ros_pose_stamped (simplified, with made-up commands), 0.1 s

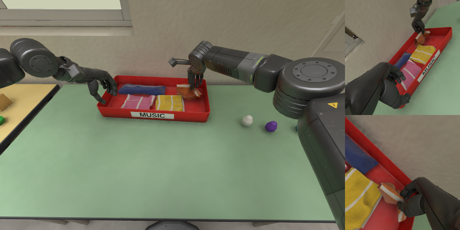R 714 -94 97, -5 -5 -100, 100 1 -5, 1, tips 16 40 123, 21 56 125, 4 56 125, -13 51 122, -27 54 109. L 546 240 176, 1 -8 -100, -88 47 -5, 35, tips 15 -22 124, 21 -72 125, 4 -72 125, -13 -73 122, -27 -75 109. Base. Head 0 40. Camera 141 1 514, 68 0 -74, 0 -100 0
right_pose: {position: {x: 0.7142, y: -0.0936, z: 0.0965}, orientation: {x: -0.701, y: -0.712, z: 0.038, w: 0.000}}
right_gripper: {position: 0.0012}
right_thumb: {thumb_x: 0.0158, thumb_y: 0.0397, thumb_z: 0.1235}
right_index: {index_x: 0.0210, index_y: 0.0556, index_z: 0.1249}
right_middle: {middle_x: 0.0042, middle_y: 0.0560, middle_z: 0.1249}
right_ring: {ring_x: -0.0126, ring_y: 0.0513, ring_z: 0.1217}
right_little: {little_x: -0.0274, little_y: 0.0536, little_z: 0.1095}
left_pose: {position: {x: 0.5458, y: 0.2402, z: 0.1761}, orientation: {x: 0.512, y: -0.858, z: 0.039, w: 0.014}}
left_gripper: {position: 0.0354}
left_thumb: {thumb_x: 0.0146, thumb_y: -0.0216, thumb_z: 0.1242}
left_index: {index_x: 0.0210, index_y: -0.0718, index_z: 0.1252}
left_middle: {middle_x: 0.0037, middle_y: -0.0722, middle_z: 0.1255}
left_ring: {ring_x: -0.0128, ring_y: -0.0727, ring_z: 0.1216}
left_little: {little_x: -0.0273, little_y: -0.0746, little_z: 0.1094}
base: {forward: 0.0000, left: 0.0000, turn_left: 0.000}
head: {pan: 0.001, tilt: 0.698}

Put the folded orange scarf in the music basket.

right_pose: {position: {x: 0.7048, y: -0.0928, z: 0.0902}, orientation: {x: -0.703, y: -0.710, z: 0.031, w: -0.008}}
right_gripper: {position: 0.0000}
right_thumb: {thumb_x: 0.0158, thumb_y: 0.0435, thumb_z: 0.1223}
right_index: {index_x: 0.0208, index_y: 0.0527, index_z: 0.1239}
right_middle: {middle_x: 0.0042, middle_y: 0.0547, middle_z: 0.1243}
right_ring: {ring_x: -0.0126, ring_y: 0.0512, ring_z: 0.1217}
right_little: {little_x: -0.0273, little_y: 0.0536, little_z: 0.1095}
left_pose: {position: {x: 0.5459, y: 0.2401, z: 0.1760}, orientation: {x: 0.512, y: -0.858, z: 0.039, w: 0.014}}
left_thumb: {thumb_x: 0.0148, thumb_y: -0.0214, thumb_z: 0.1242}
left_index: {index_x: 0.0209, index_y: -0.0720, index_z: 0.1250}
left_middle: {middle_x: 0.0037, middle_y: -0.0723, middle_z: 0.1255}
left_ring: {ring_x: -0.0128, ring_y: -0.0728, ring_z: 0.1215}
left_little: {little_x: -0.0273, little_y: -0.0747, little_z: 0.1094}
